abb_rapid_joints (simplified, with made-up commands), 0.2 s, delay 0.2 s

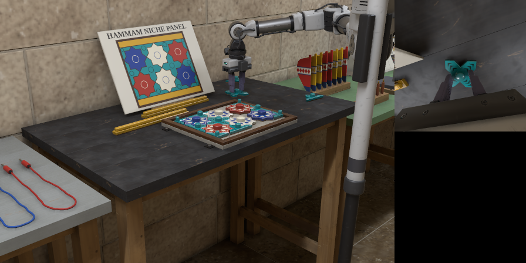R joints 36 96 -97 95 -85 82 -126, 768 106 27, 0 0 -100, 9 -100 0, 38. Torso joints 619. Base. Camera -694 1164 504, 81 -48 -34, -52 -85 -2
MoveAbsJ [35.9,96.1,-96.8,95.2,-84.7,82.5,-126.3], v10, fine, tool0;
g_MoveTo 37.9;
Set_torso [618.7];
Set_base [0.0,0.0,0.0];

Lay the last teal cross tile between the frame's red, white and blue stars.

MoveAbsJ [35.7,95.8,-96.9,94.7,-84.4,82.6,-126.6], v10, fine, tool0;
g_MoveTo 17.9;
Set_base [-0.1,0.2,0.0];
